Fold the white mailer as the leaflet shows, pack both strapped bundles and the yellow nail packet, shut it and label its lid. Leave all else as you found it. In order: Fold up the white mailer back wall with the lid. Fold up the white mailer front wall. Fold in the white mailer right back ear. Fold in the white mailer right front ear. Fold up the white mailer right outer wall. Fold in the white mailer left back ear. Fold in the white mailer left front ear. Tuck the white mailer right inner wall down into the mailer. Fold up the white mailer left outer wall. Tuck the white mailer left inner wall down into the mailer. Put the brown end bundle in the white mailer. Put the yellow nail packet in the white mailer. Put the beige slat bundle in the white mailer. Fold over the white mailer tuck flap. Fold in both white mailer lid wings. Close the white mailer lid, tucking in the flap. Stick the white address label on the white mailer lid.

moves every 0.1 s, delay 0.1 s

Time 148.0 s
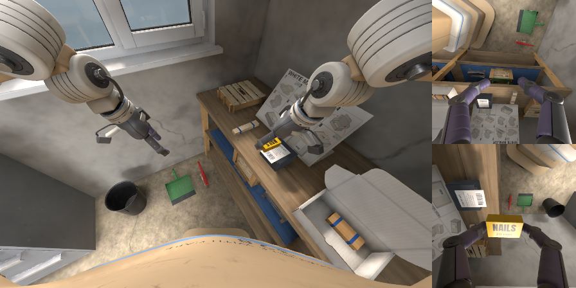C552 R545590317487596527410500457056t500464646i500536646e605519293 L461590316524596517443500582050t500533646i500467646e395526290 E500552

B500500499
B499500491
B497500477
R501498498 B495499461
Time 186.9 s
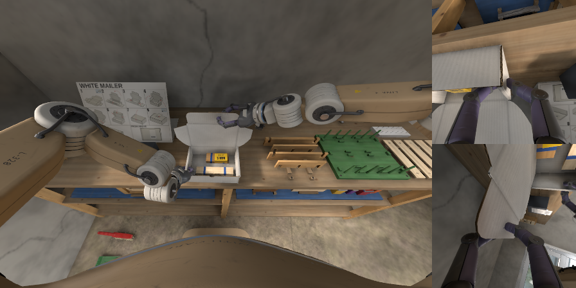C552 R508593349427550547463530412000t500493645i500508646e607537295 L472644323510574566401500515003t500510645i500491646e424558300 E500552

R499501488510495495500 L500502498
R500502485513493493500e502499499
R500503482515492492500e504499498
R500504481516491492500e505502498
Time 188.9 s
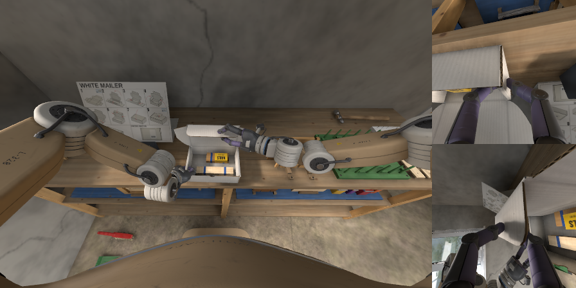C552 R508603339419523554523597493000t500495643i500507646e611556291 L472643323510574566401500515003t500510645i500491646e424558301 E500552

R501507503510498496500
R501505501506498497500
Rt500522487i500462471
hold
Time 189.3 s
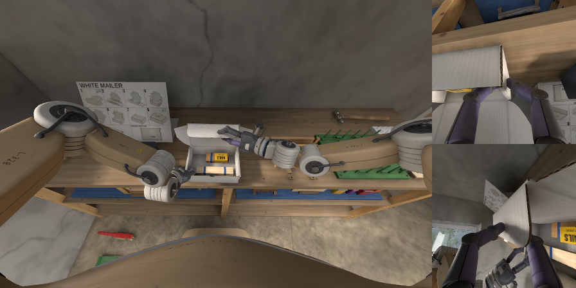C552 R508605340418520554528596507000t500495643i500507646e610559291 L472643323510574566401500515003t500510645i500491646e424558300 E500552

R501502499
hold
R500499499500500500500 L500499499500500500500
hold
L500499499
hold
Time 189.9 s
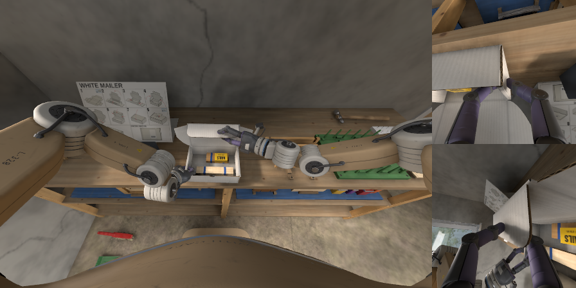C552 R508605340418519554528596507000t500495643i500507646e610559291 L472643323510574566401500515003t500510645i500491646e424558300 E500552

R500499499500500500500 L500498498
hold
hold
hold
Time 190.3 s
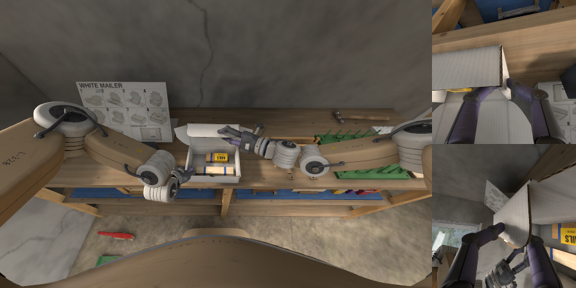C552 R508604340418519554527596507000t500495643i500507646e610559291 L472643323510574566401500515003t500510645i500491646e424559300 E500552

hold
R500502498t500510495i500479488 L500500499t500486493i500522489
R501503498499501499500t500499500i500501500 L500502498t500501500i500501500
R500503498498501499500t500497500i500503500 L499502498500501500500t500502500i500498500
R500502499498501500500t500496500i500505500 Lt500504500i500496500
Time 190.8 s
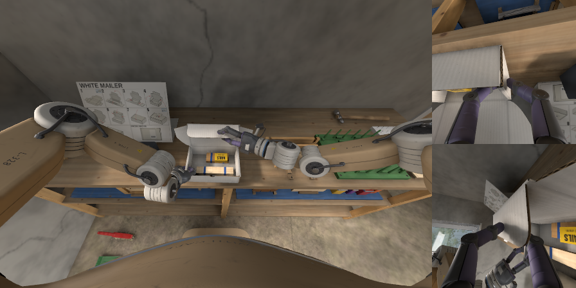C552 R508605340419520555528596506000t500492644i500509646e610560291 L472644323510574566401500515007t500512645i500489647e424558300 E500552

R499500498498501501500t500490500i500512500 L498499499t500510500i500489500
R499499497498502501500t500485501i500513500 L498497499500501500500t500512501i500488500
R499498496497502501500t500486501i500509500 L499496498500502500500t500507500i500491500
R501498496497501501500t500489501 L499496498t500502500i500497500
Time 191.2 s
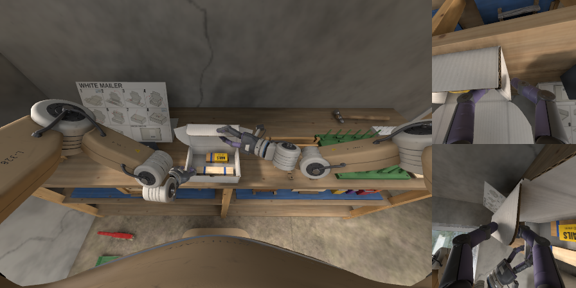C552 R508605339420521556527596503024t500478645i500519646e610560290 L471644323511574566401500517026t500522646i500479646e423557300 E500552

R506497497496500502500t500494501 L499494498
R512497497495498502500 L500491499
R520496495494497502500t500501501 L500487499500501500500
R526495495493496503500t500503501 L499485499
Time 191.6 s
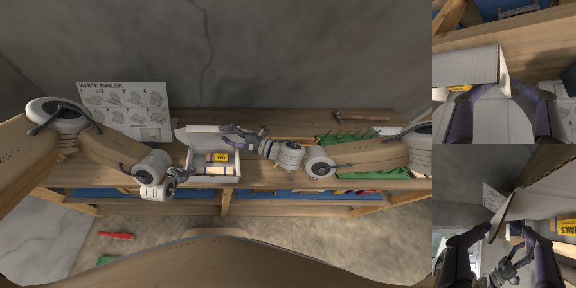C552 R513605338418522553524597496036t500469646i500521646e615557288 L471641323512574566402500518028t500523646i500478646e422555300 E500552

R529495495492495502500t500505500e525490483 L495483500501504500500
R528495496492496501500t500505500e523490483 L491483502502508500500
R526495496494497501500t500506499e518489486 L486483503502511499500e461465495
R522496497495498500500t500505499e513488490 L483483504502513499500e451469488
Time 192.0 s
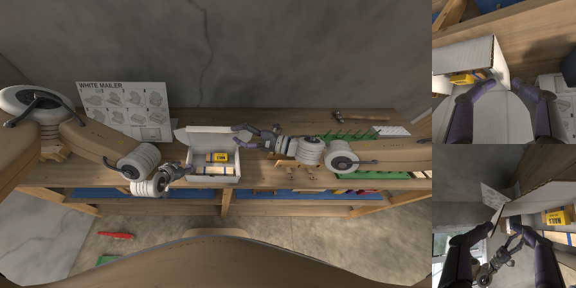C552 R523603337415525547522597488032t500473647i500521646e622554282 L468635324517573566403500525028t500523646i500478646e417550300 E500552

R520497497496499499500t500504499 L482482506503515498500e447478480
R523497497494500499500t500504499 L479480509504519497500
R526498498492501500500 L476478512505521497500e435496459
R524500499488503502500t500501500 L478479513506521496500
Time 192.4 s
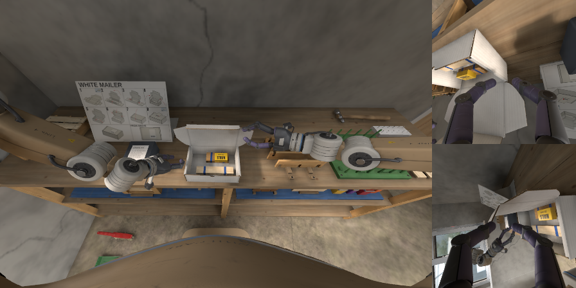C552 R533602336415529544522595480027t500478646i500521646e629549277 L461628327533571563411500546028t500523646i500478646e397539293 E500552

R520503501484506503500 L482485512505518497500e460503465
R517506502479509505500t500499500 L487489511504515497500e475505474
R515507503476511507500 L491492510503512497500e483506481
R514508504475512508500 L494492510502510497500e489504487
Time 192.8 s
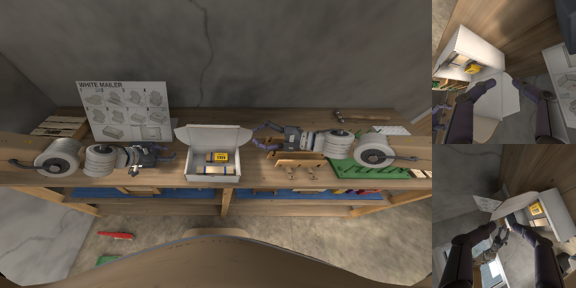C552 R541605337417535544514589456027t500478646i500521646e633548273 L455623332550565557424500565028t500523646i500478646e379541279 E500552

R514511504474513507500 L494495509502510498500e493506491
R513508504474513507500 L495493510502510498500e495505493
R513509504473513508500 L495494509502510498500e496507494
R512509504473513508500 L495495509502510498500e498506497
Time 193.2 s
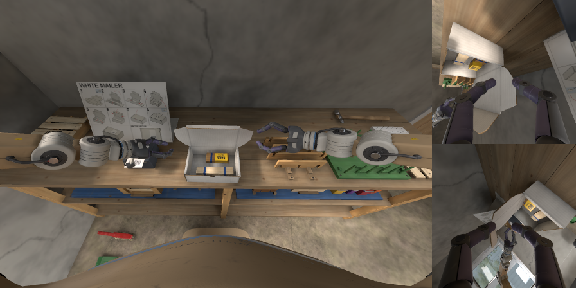C552 R547609339421543544495567426028t500477646i500521646e633547272 L453621336559562551435500576028t500523646i500478646e375543274 E500552

R510509505474513507500 L495495510502509498500e500507499
R507509507474514507500 L496495512502509498500e504504505
R502510508474514507500 L497496513501509498500
R496511509476514507500 L500498513501508499500
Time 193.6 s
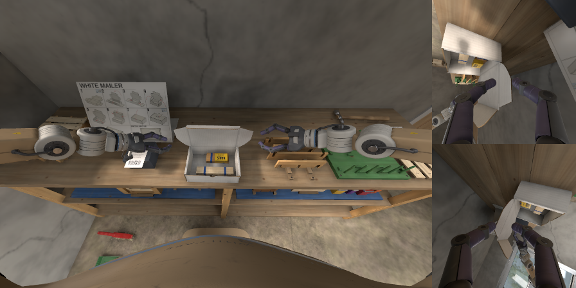C552 R551614341424550542473534410028t500477646i500521646e633546273 L452619341568559544445500584028t500523646i500478646e375544273 E500552

R492510511478514506500 L503497514501507499500
R487508510482511505500 L508499512501505499500
R483505509487508503500 L513499510501504499500
R479502507493505502500 L518499507500502500500
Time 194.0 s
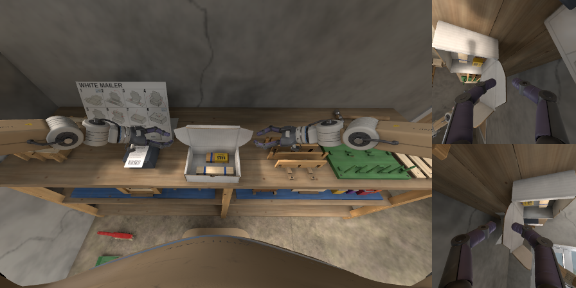C552 R547618346427556539456505410028t500477646i500521646e628548278 L454619346572557538453500588028t500523646i500478646e378545278 E500552

R479500506497503501500 L521498506500500500500
R483499503 L517498504
R489499502 L512498502500499500500
R495498500
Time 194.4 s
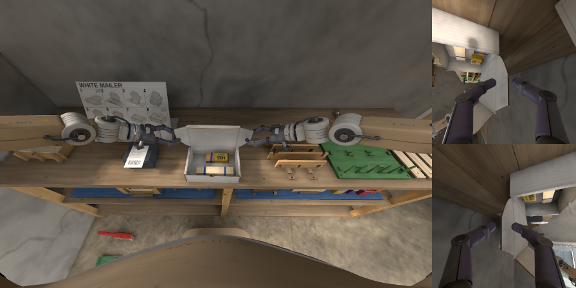C552 R539619348427557538453500412028t500477646i500521646e623550283 L461619349573557538454500589028t500523646i500478646e383546282 E500552

R498498499
hold
L500499499
Rt500504500i500496500 Lt500496500i500504500
R500499499500501500500
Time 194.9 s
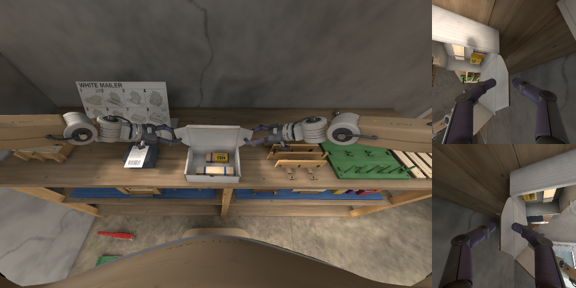C552 R538619349427557539453500412026t500478646i500521646e622550284 L462619349573557538454500589027t500522646i500479646e384546283 E500552

Rt500504500 Lt500496500i500504500
R500498498t500504500i500496500 L500498498t500496500i500505500
R501498497t500504500i500496500 Lt500496500
R501498497t500504500i500496500 L500499498t500496500i500505500
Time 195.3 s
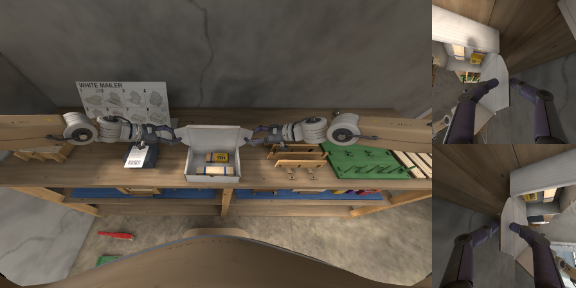C552 R538619348428557539452500412017t500483646i500517646e622550284 L462619349573557538454500589017t500517646i500483646e384546283 E500552

R500499497t500504500i500496500 L500499498t500496500i500505500
R500499497t500504500i500496500 L500499498500501500500t500496500i500505500
R500499496500501500500t500504500i500496500 Lt500501500i500505500
R500499496t500504500i500496500 L501498498i500505500
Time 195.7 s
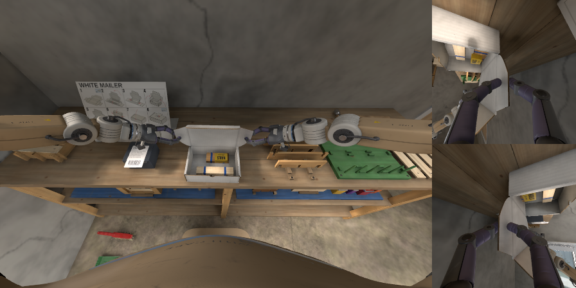C552 R538619347428557540452500413007t500488646i500512646e623550283 L462619348573557537454500589007t500513646i500490647e384546283 E500552

R500499496500502500500t500504500i500496500 L501498497501499500500i500505500
R499498494500505500500t500499500i500496500 L501499495501495500500i500505500
R498498492501509500500t500501500i500499500 L501499493500492500500t500497499i500504498
R496499490501513500500t500505498i500494497e502504497 L503499490500487499500t500499500i500502500
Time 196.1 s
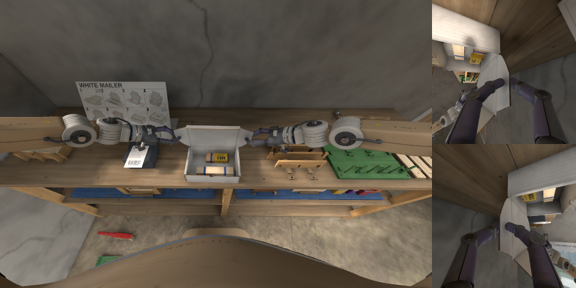C552 R538619346430557543447500415004t500489646i500509647e624550282 L462619347571557541451500587005t500516646i500494647e383546282 E500552

R495500489501517501500t500510496i500490495e500507498 L504499488501484499500t500497499i500505498
R494499488501519501500t500513494i500486493 L505499487501482499500t500493498i500509496
R493499488502519502500 L507500487501481499500t500489495i500514493
R491499488502520502500 L509500487502480498500t500488495
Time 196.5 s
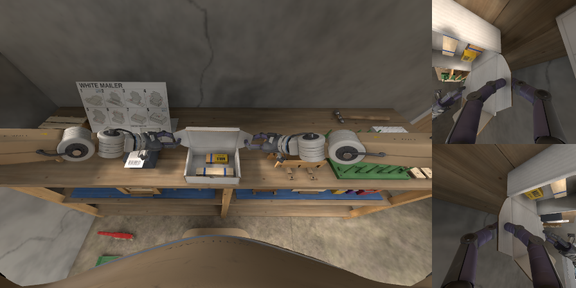C552 R537619343442556559429500430001t500490646i500507646e625553281 L463619344561556556432500574002t500516646i500497646e380549279 E500552

R488500488502520502500 L512500487503480498500
R484499487503519502500 L515500487503481498500e516521510
R480500487503518502500i500489495 L519500487503482498500i500511495
R478501489503516502500e461532514 L521501488503484498500t500489496i500509496
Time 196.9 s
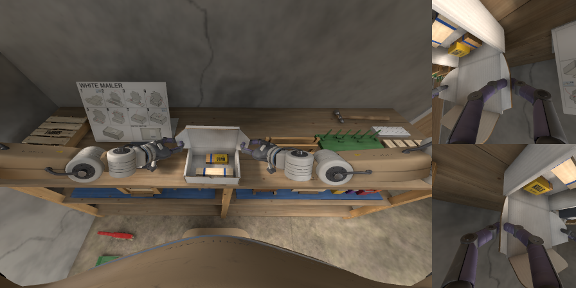C552 R532620338461552576411500455000t500491645i500506645e617565283 L468620339542552574413499550000t500514645i500499644e385558282 E500552

R478504489503513502500 L522504488503487498500
R482509487504509502500e450531512 L518509486504491498500
R488514484506505502500e454535503 L512514484505495498500t500491497i500511494
R495518484507503502500t500508497i500486494e468537489 L505517484506498498500e520543487
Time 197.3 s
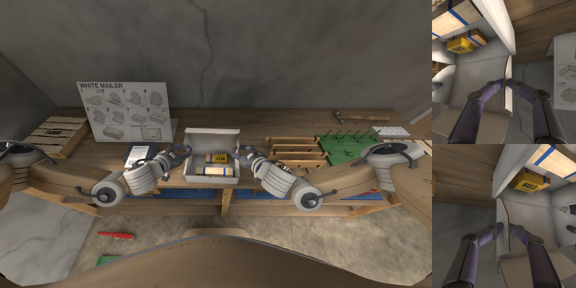C552 R526622334470549582406499466000t500493644i500508646e604574288 L474622335533549581407500538000t500512645i500498646e394569284 E500552

R498520484508501501500e481538478 L502520484508499497500e513543477
R500522486508501501500e492534473 L499521485508499497500e508538472
R502522488508501502500i500485492e498529473 L498521487508500498500e505530473
R503519491507500502500e501521477 L498518490507500498500e502522478
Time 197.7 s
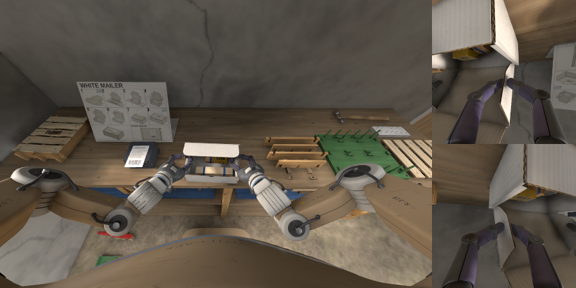C552 R526631328470539587405499468000t500493644i500508646e595591278 L474631329533539586407500536000t500512645i500497646e400587274 E500552

R503514494505500501500e502514484 L498513494505500498500e501514484
R502508496 L499507496503500499500
Lt500493497i500514492
hold
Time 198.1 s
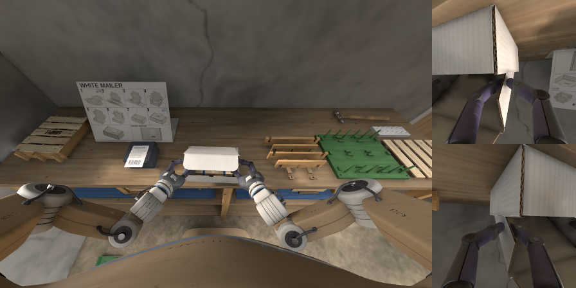C552 R526634326470534589405499468000t500494644i500508646e596594274 L473635327534534588407500536000t500511645i500496646e400591270 E500552

hold
Lt500497499i500508497
L500499499500501500500t500499500i500500501e497501496
Lt500502500i500498500e495501494
Lt500504500i500496499
R500500499501499500500 L500499500t500512500i500485499
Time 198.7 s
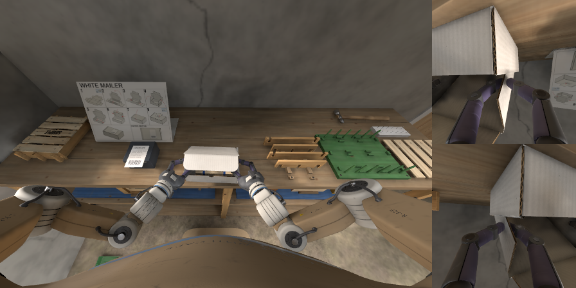C552 R527634326470534589405500469000t500494644i500508646e596594274 L473635327534534587407500537002t500513645i500494647e399592268 E500552

L499498500500501500500t500524501i500472499
Lt500532501i500464500
Rt500506498i500484492 L500498497500502500500t500537500i500461500
L499499492500503500500t500537500i500461500
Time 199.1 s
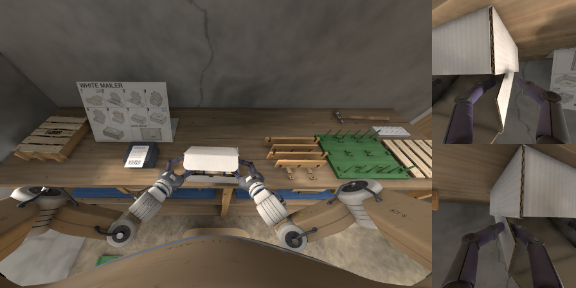C552 R526634326470534589405499468000t500494644i500508646e596594274 L473635327535534587407500537048t500535646i500471646e398591268 E500552

L498498487499504501500t500521500
L497498481499506501500t500509499
L495497478499508501500
L491496478498510501500
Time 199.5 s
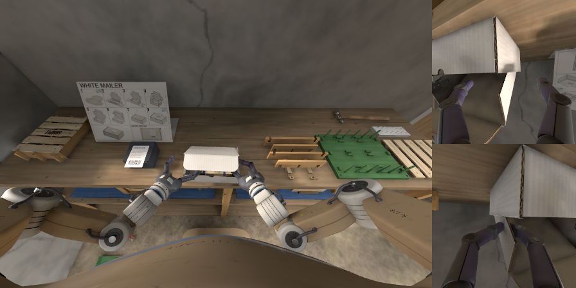C552 R526634326470534589405499468000t500493645i500508646e596595274 L472634323540536585410500543118t500568646i500434647e395590267 E500552

L486493481497512502500
L479490487495514503500
L474487495494516504500e456447491
L472483505493519504500
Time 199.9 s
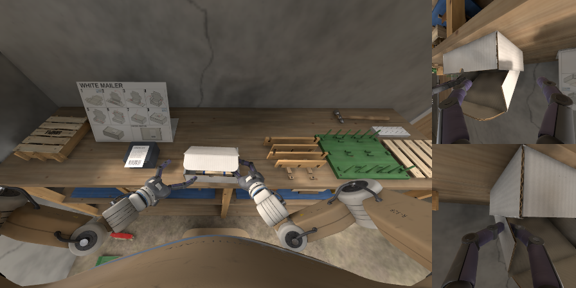C552 R526634326470534589405499468000t500493645i500508646e596594274 L467632315551540576417499556120t500569646i500432647e383579265 E500552

L475480515491521504500
L482478528487520503500
L490477539484519503500
L499477546481517500500
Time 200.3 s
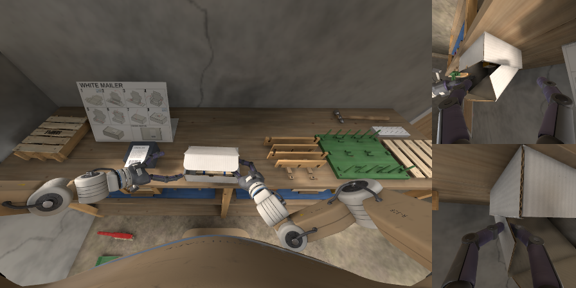C552 R527634326470534589405500468000t500493645i500508646e596594274 L458626320567551554435504576120t500569646i500432646e370556263 E500552

L508477549478514498500
L517480548476510495500
L524485544476508493500
L531492535477506492500
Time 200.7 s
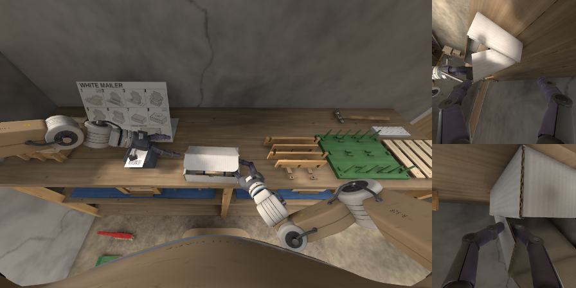C552 R527634326470534589405500468000t500493645i500508646e596594273 L460618338577560523452529583120t500569646i500432646e380547279 E500552

L535500524479505493500
Ri500483491 L537509510482503494500
L538514501485502495500
L536518494488502496500
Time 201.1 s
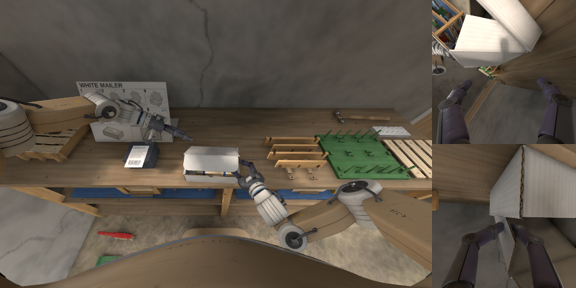C552 R526634326470534589405499468000t500493645i500508646e596595273 L475619348585553497464561571120t500569646i500432646e406554296 E500552

L532518490492501497500
L526517489496500498500
L521514490
L516512491
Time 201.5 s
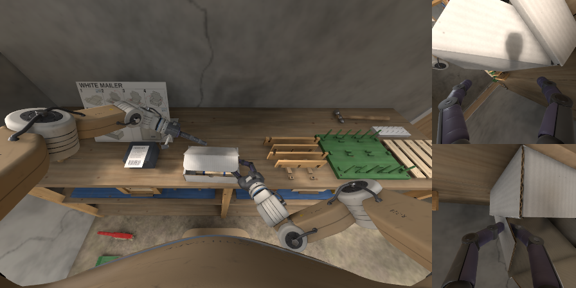C552 R526634326470534589405499468000t500493645i500508646e596595273 L487625345586549490468569565120t500569646i500432646e415560298 E500552

L513510491501501501500
L509508492502501501500
L505504494503501501500
L502502496
